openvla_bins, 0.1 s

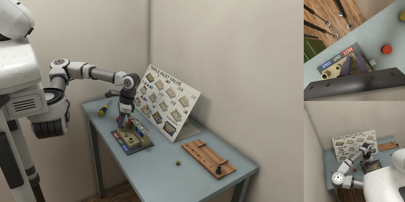R -152 109 1051, -28 87 40, -19 -46 87, 19. Base. Camera 646, 1 -88 -47

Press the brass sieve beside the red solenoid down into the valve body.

128 126 127 128 128 128 44 128 128 128
